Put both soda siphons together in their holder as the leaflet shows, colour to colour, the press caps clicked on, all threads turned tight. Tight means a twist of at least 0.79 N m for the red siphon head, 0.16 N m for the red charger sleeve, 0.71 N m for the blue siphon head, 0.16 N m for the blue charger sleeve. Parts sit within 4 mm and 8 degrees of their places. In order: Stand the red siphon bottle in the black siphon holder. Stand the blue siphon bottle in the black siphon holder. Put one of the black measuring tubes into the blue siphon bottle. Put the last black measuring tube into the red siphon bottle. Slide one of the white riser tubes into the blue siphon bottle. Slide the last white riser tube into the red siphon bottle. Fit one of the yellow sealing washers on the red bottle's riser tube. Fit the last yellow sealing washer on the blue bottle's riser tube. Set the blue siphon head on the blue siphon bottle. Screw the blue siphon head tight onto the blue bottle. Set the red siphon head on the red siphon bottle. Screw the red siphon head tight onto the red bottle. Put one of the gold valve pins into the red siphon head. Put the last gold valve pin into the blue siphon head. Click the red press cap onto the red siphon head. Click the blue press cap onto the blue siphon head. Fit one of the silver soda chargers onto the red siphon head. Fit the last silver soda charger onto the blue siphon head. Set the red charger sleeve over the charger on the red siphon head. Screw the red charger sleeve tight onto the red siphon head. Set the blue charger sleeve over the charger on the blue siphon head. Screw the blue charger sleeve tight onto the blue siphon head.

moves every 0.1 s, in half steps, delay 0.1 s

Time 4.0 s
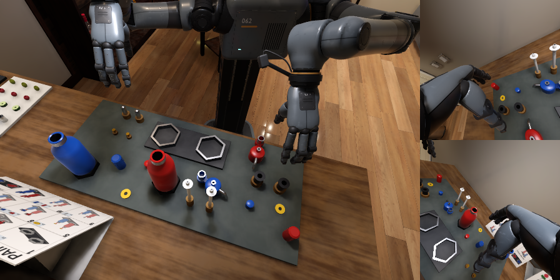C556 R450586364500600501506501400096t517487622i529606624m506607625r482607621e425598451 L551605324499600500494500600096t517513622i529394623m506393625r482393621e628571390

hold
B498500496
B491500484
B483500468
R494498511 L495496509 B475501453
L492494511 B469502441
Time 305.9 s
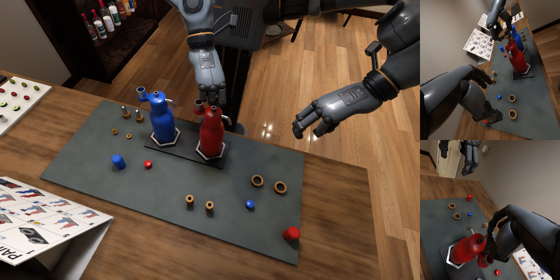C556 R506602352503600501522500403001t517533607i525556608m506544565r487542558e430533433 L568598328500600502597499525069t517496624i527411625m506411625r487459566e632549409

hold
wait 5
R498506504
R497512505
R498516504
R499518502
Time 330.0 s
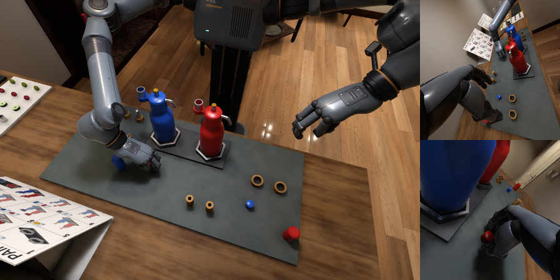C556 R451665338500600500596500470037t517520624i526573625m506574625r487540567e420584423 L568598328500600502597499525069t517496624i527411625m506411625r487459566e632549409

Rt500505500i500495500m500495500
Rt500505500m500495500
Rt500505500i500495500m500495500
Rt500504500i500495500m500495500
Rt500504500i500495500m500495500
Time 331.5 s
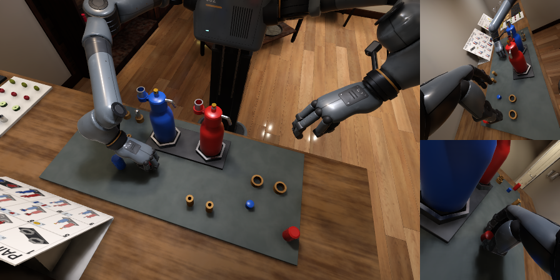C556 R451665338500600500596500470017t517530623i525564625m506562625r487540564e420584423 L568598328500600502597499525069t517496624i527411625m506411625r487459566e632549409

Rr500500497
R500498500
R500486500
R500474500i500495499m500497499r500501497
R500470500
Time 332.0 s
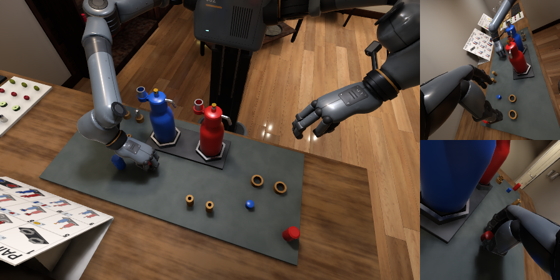C556 R451664338500600500596500470017t517529623i525563624m506562624r487540560e419583423 L568598328500600502597499525069t517496624i527411625m506411625r487459566e632549409

R499472502e496480503
R500482500
Rr500502499
hold
hold
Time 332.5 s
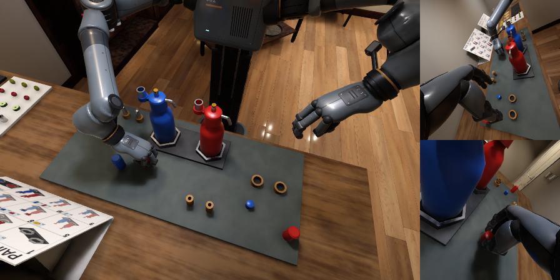C556 R451659338500600500596500470017t517529623i525564625m506562624r487542557e419580424 L568598328500600502597499525069t517496624i527411625m506411625r487459566e632549409

R507480504
R517456507
R525436509
R531426510e493454512
R535414510e496448511
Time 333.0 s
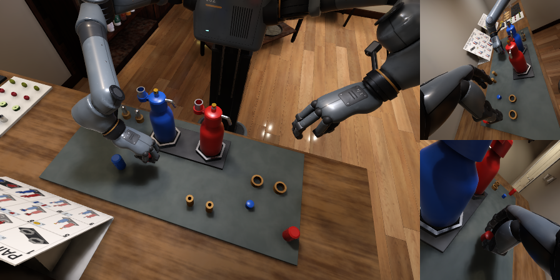C556 R455649339500600500595500470017t517529623i525564625m506562624r486543556e417573426 L568598328500600502597499525069t517496624i527411625m506411625r487459566e632549409

R537404511e497448514
R539400512502508501500t501511497i499494498m500496498e497446519
R539400512503520499500t501513496i499493498m500495498e496444523
R539400512501536498500t501511497m500496498e495436534
R541400513501548498500t502512497e499428540
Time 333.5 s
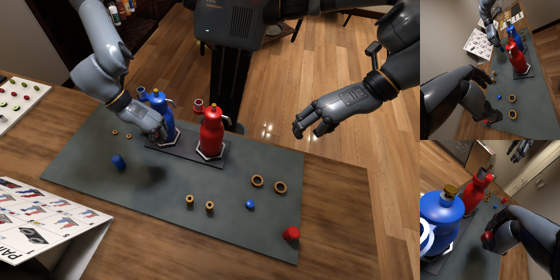C556 R465625341499600501593501463017t517530623i525563624m506562624r486543556e416560430 L568598328500600502597499525069t517496624i527411625m506411625r487459566e632549409

R546402516501554498500t502513497m500495498e505424541
R555408516501556498500e514424537
R566424520501556498500e525426530
R579442523501554498500i499492498e536428522
R584466525500550500500
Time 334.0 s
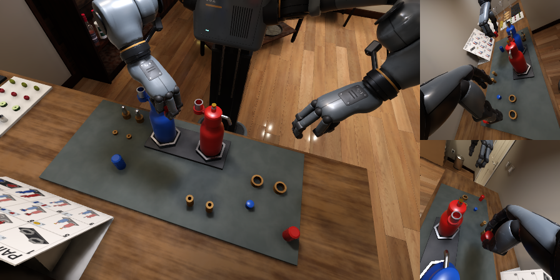C556 R478600345500600501564501423016t517530623i525564625m506562624r486543556e419540440 L568598328500600502597499525069t517496624i527411625m506411625r487459566e632549409

R582486525500544500500
R573500521499540497500
R563506518499536497500
R552510517501526498500e542472489
R542512514500516500500
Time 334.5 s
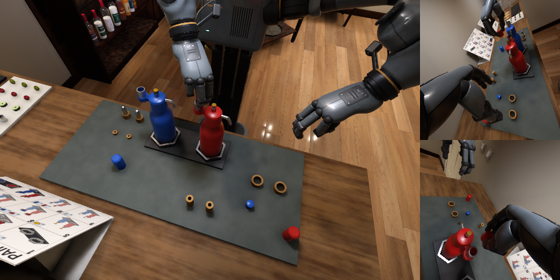C556 R499596351501600500529500404016t517530623i525564625m506562624r486543556e431526440 L568598328500600502597499525069t517496624i527411625m506411625r487459566e632549409

R531514510500508500500
R521514507t501508498i500494499m500497500
R510510503
Rm500497499
hold
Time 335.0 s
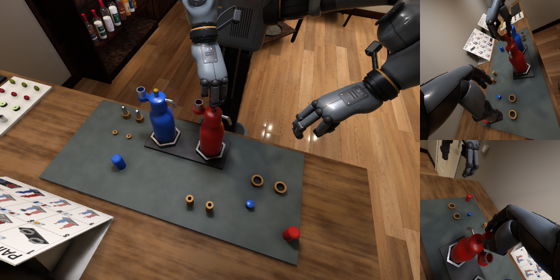C556 R506600354501600501521500402017t517530624i525564625m506562625r486543556e437524438 L568598328500600502597499525069t517496624i527411625m506411625r487459566e632549409

hold
hold
hold
hold
R500510500
R501520503
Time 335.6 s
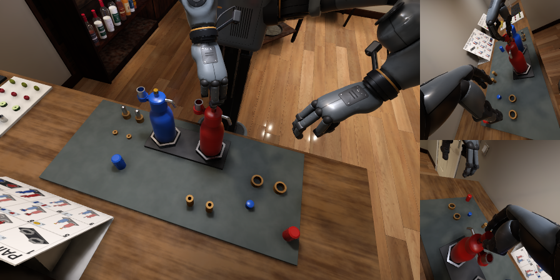C556 R506600354501600500522500402017t517530624i525564625m506562624r486543556e437524437 L568598328500600502597499525069t517496624i527411625m506411625r487459566e632549409

R501520503
R500514500
R500510500
R500510500
R500508500
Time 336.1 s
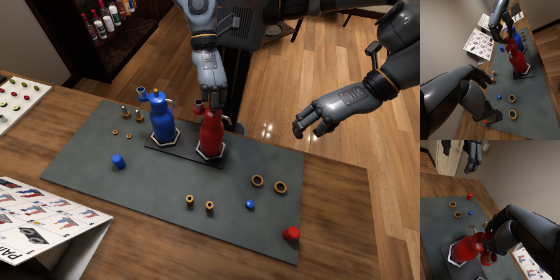C556 R506604354501600501522500402017t517530624i525564625m506562624r486543556e437525436 L568598328500600502597499525069t517496624i527411625m506411625r487459566e632549409

R500506500
hold
hold
hold
R499504502t501513496i499491497m500495498
R500508500t502516495i499490496m500494497
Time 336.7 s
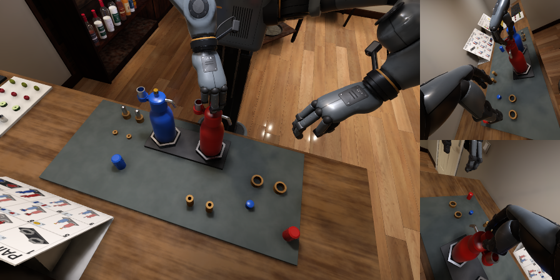C556 R507605354501600501522500402017t517530624i525564625m506562624r486543556e437526435 L568598328500600502597499525069t517496624i527411625m506411625r487459566e632549409

R498508499t502517495i499489496m500493497
R498510499m500493498e504498500
R500512500t503519494i499489497m500492498
R500512500t503522493i499488496m500492497
Rt503524492i499486496m500491497
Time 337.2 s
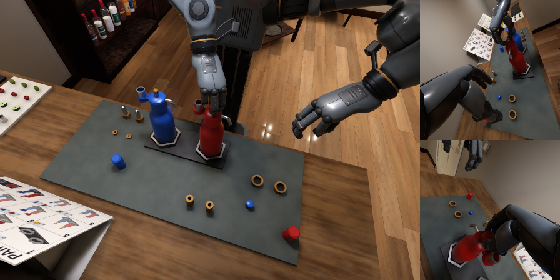C556 R507606354501600500522500402015t516530623i525563625m506561624r486543556e437526435 L568597329500600501597499525069t517496624i527411625m506411625r487459566e632549409

R497512501m500491496
hold
hold
R500508500
R500502500
R500498500
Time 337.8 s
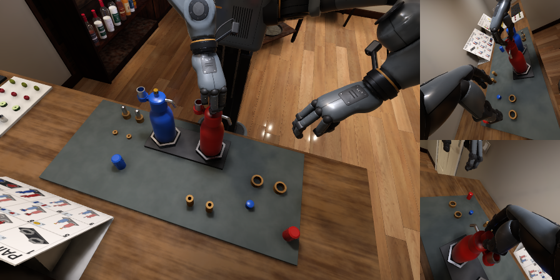C556 R506607354501600500522500402015t516530623i525562625m506561624r486543556e437526435 L568597329500600501597499525069t517496624i527411625m506411625r487459566e632549409

R500496500
R499494502t503517495i499490497m500494498
Rm500495498
Rt503519494i499489496m500493497
R500496500t503522493i499487496m500492497
Rt504524492i499486495m500491496
hold
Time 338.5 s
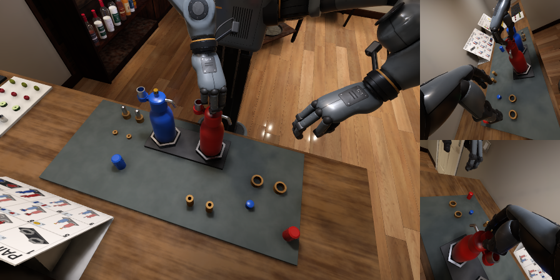C556 R506606354501600501522500402015t516530624i525563625m506561624r486543556e437526435 L568598328500600502597499525069t517496624i527411625m506411625r487459566e632549409

R501498503
hold
R499498502
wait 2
Rt502512497i499493498m500495498
Rt500501500i500499500m500499500
Rt500499500i500501500m500501500
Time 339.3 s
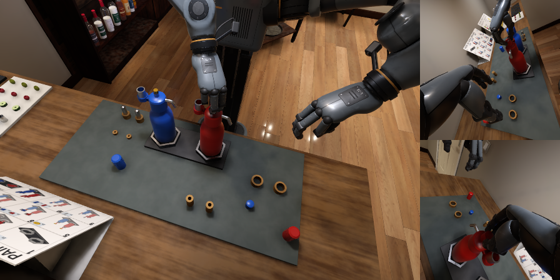C556 R506606354501600500522500402017t517529624i525563625m506561625r486543556e437526435 L568598328500600502597499525069t517496624i527411625m506411625r487459566e632549409

Rt500499500i500502500m500502500
Rt500499500i500502500m500502500
Rt500498500i500502500m500503500
R500500500t500492499i501508499m500509499r500498504
Rm500510499r500499505
Rt500494500m500507500r500499505
Rr500499506
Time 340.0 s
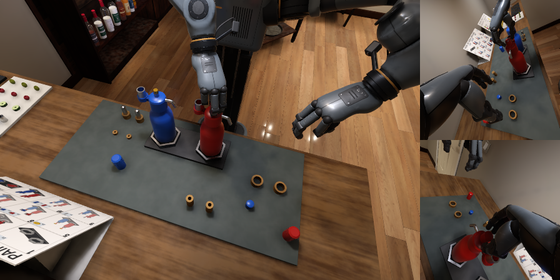C556 R506606354501600500522500402036t517521623i526573624m506573624r487542561e437526435 L568598328500600502597499525069t517496624i527411625m506411625r487459566e632549409

hold
Rr500499504
R500494500
R500486500
R500474500r500500501
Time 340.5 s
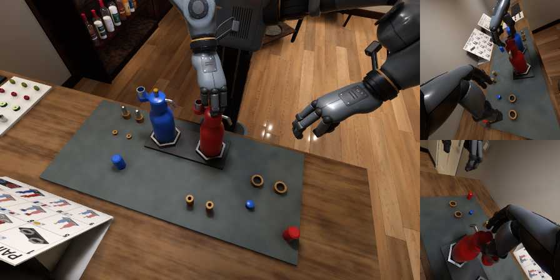C556 R506605354501600501522500402038t516519624i526573624m506573625r487540566e437526435 L568598328500600502597499525069t517496624i527411625m506411625r487459566e632549409

R499466502
R501466503
R501470503
R500478500e504490509
hold
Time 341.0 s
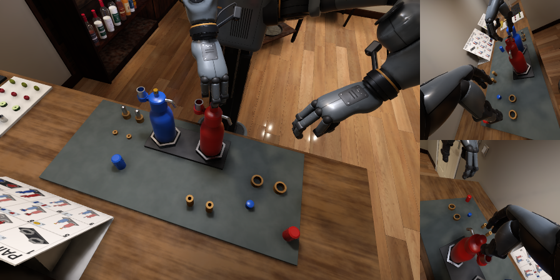C556 R506597354501600500522500402038t516519624i526573624m506573625r487540567e437523439 L568598328500600502597499525069t517496624i527411625m506411625r487459566e632549409

hold
hold
R456498510500494500500 L490520490500476500500t500497500i500502500m500503500e503498506
R411498522500486500500 L478540481500452500500t500492500i499507500m500508500e505500507
R391498529500484500500 L472548480498444499500t500488500i499511500m500512500e504502505
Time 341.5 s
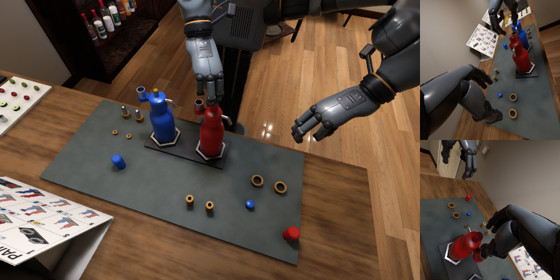C556 R501596355501600500525500403038t516519624i526573624m506573625r487540567e434524441 L567601326500600502593499536066t517495624i527412625m506412625r487459566e633549409

R389498528500484500500 L470548479498444499500t500489500i499511500m500512500
R394498527500484500500 L471548477498442499500t500491500i499506500m500505500
R398498524502484501500 L476550478499442502500t500498500i500505500m500504500
R398498524502484501500e456540565 L476550478499444502500t500498500
R395496525501484503500e464538562 L474550477497444501500m500503499
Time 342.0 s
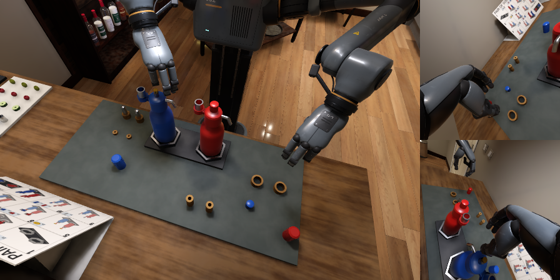C556 R472596363501600500539500408038t516519624i526573624m506573625r487540567e415534459 L560614320501600502562498579041t517482624i526425625m506425625r487459566e632549407

R394496527501484503500e471538557 L471548477497442501500t501492499i500505499m500505499r500500498e474504461
R393498526502484501500e477534551 L470548479497442501500t500499500i500502500m500501500r500500501
R394498524502484501500 L474550477498442499500i500499500m500499500r500500501
R396496523502484501500 L475552475498446499500t499502500i500498500
R395496525502484501500 L470562472499464502500t500501500m500499500
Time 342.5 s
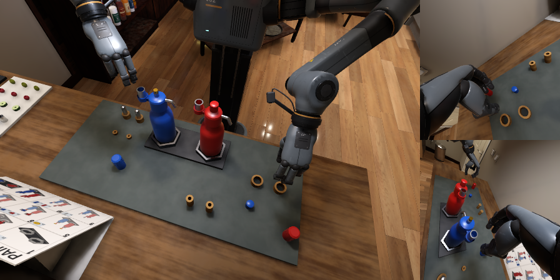C556 R443595370501600500553500415038t516519624i526573624m506573625r487540567e407544475 L553627314501600501512499599036t517480624i526427625m506427624r487459567e623549396

R395496525502484501500 L465570467499484502500
R401498523502484501500 L464572466
R409498521500486500500 L466568470e451528457
R416498520502488501500 L471560475e456528464
R426498519501490503500 L476554478e461526472
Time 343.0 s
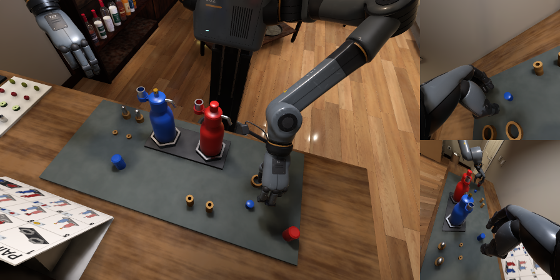C556 R417595376501600500565499424038t516519624i526573624m506573625r487540567e405549481 L544645306501600501500499600037t517480623i526427624m506427624r487459567e609555382

R437504516 L480546482e469524478
R445506513 L486538488e477524483
R458512511 L490532492
R470516509 L494524494
R485510503 L499514497
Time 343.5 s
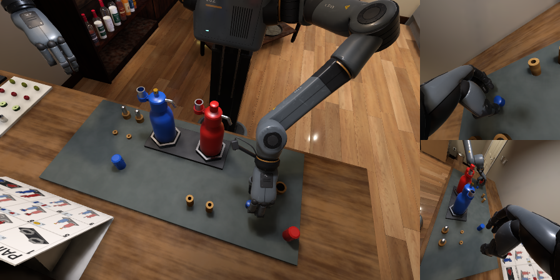C556 R401597380501600500567500426038t516519624i526573624m506573625r487540567e404551481 L540657302501600501501499600037t517480623i526427624m506427624r487459567e601561377

hold
R502500501
hold
hold
hold
L500512500
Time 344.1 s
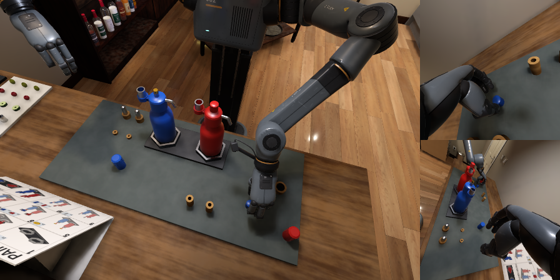C556 R400598380500600500567500426038t516519624i526573624m506573625r487540567e404551481 L540658302500600500501500600037t517480623i526427624m506427624r487459567e600563376

L502526501
L502528501
L500522500
R500500500 L500518500
L500514500
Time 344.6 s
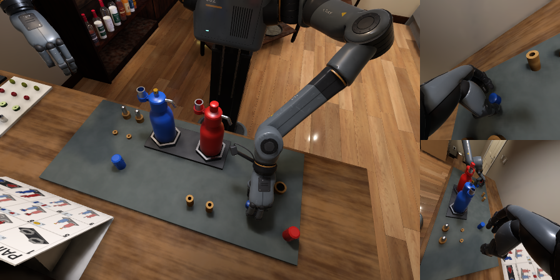C556 R400598380500600500567500426038t516519624i526573624m506573625r487540567e404551481 L540664302500600501501499600037t517480623i526427624m506427624r487459567e599567375

hold
hold
hold
Lt500495500i500504500m500505500
hold
Lt500495500i500504500m500505500
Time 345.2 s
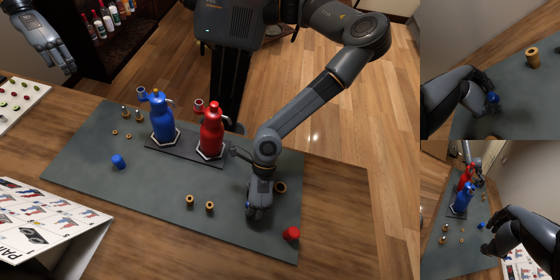C556 R400598380500600500567500426038t516519624i526573624m506573625r487540567e404551481 L540665302500600500501500600035t517479623i526427624m506427624r487459567e599567375

Lt500496500i500504500m500505500
Lt500496500i500504500m500505500
Lt500496500i500504500m500505500
Lt500496500i500504500m500505500
Lt500501500i500504500m500501500
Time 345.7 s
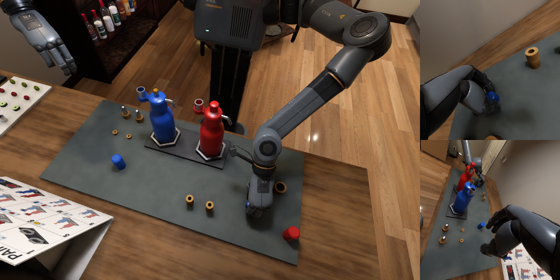C556 R400598380500600500567500426038t516519624i526573624m506573625r487540567e404551481 L540665302500600500501500600021t517472624i525434624m506436625r487459567e599567375

Li500505500
Lt500497499i500501500m500502499
Lt500491498i500501499m500504498r500500498
Lt501490498m500504499r500500497
Lt501490498i500503499m500504499
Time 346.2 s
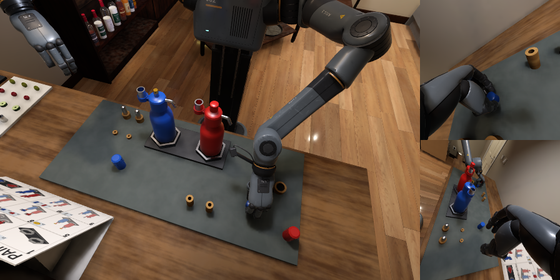C556 R400598380500600500567500426038t516519624i526573624m506573625r487540567e404551481 L540665302500600500501500600019t517472623i525437625m506437624r487459567e599567375

Lm500505499r500500497
Li500504499m500506498r500500497
hold
Lr500500497
L500494500
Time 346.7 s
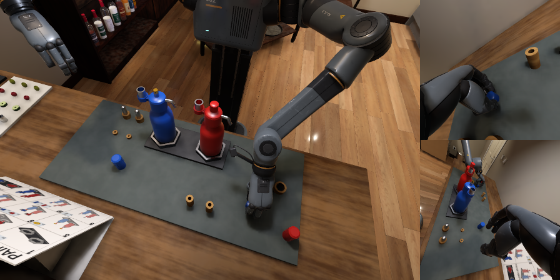C556 R400598380500600500567500426038t516519624i526573624m506573625r487540567e404551481 L540665302500600500501500600017t517471623i525437624m506437625r487459562e599567375

L500480500
L500470500r500499497
L501470503
L501478503
L500490500e496490500
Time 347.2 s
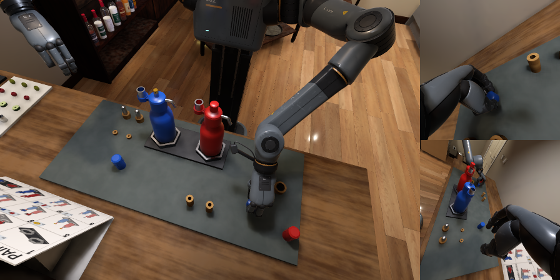C556 R400598380500600500567500426038t516519624i526573624m506573625r487540567e404551481 L540660302500600500501500600017t517471623i525437624m506437625r487459558e601565376

Lr500499499
hold
hold
hold
L492480507500506500500
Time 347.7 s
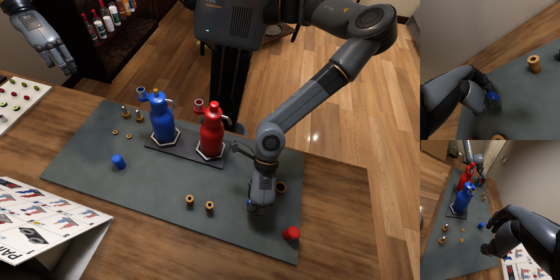C556 R400598380500600500567500426038t516519624i526573624m506573625r487540567e404551481 L540659302500600500501500600017t517471623i525437624m506437625r486457556e600563376

L482460515500514500500
L474442522500520500500
L471432528500524500500
L464420533501528498500e511452522
L460412535501532498500e507446524
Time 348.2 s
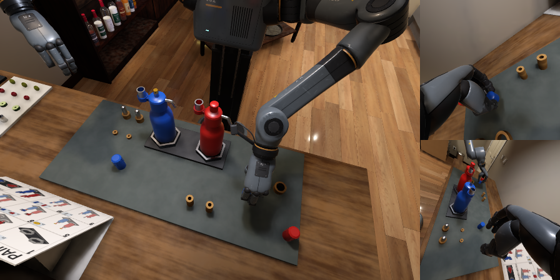C556 R400598380500600501567500426038t516519624i526573624m506573625r487540567e404551481 L534645307500600500517500599017t517471623i525437624m506437625r486457556e603557379

L459408537500532500500e509450525
L457406538500532500500t501490497i500504499m500506497
L457406538500534500500t501488497i500505499m500507497
L458406539501534498500
L457406538501534498500
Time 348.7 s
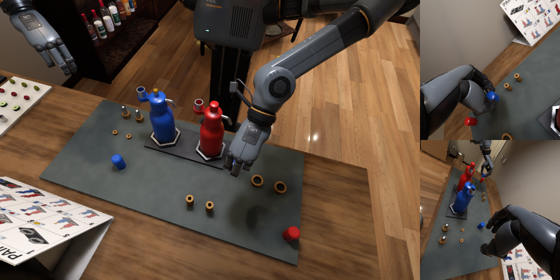C556 R400598380500600501567500426038t516519624i526573624m506573625r487540567e404551481 L522620317501600500547500588017t517471623i525437624m506438624r486457556e606545385

L454410539500534500500t501488497e495468518
L448418545500532500500e488470514
L439428553500530500500e482474508
L430448562503518499500t501490498i500504499m500506498e471476503
L425464566t500491498e461474501
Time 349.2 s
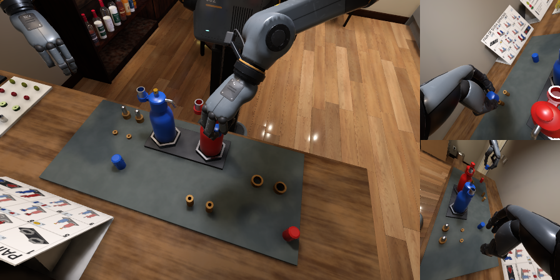C556 R400598380500600501567500426038t516519624i526573624m506573625r487540567e404551481 L508598330501600499570500571017t517471623i525437624m506438624r486457556e604536390

L420482570t500492498i500503499m500505498e453474499
L418494571500500500500t500491498e449476497
L419500569t501489497i500504499m500506498e445478497
L424500568t501488497i500505499e443480501
L430500562t501487496m500507497e444482502
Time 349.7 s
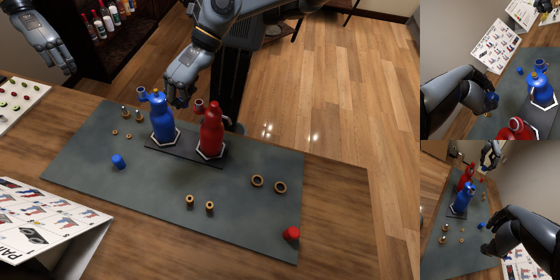C556 R400598380500600500567500426038t516519624i526573624m506573625r487540567e404551481 L486594348501600500571499571017t517471624i525437624m506437625r486457556e591530389

L438502555e448486503
L444504549t501490497i500504498e452490504
L451506544t501492498i500503499m500506498e457494504
L460508535e462494502
L469510528m500505498
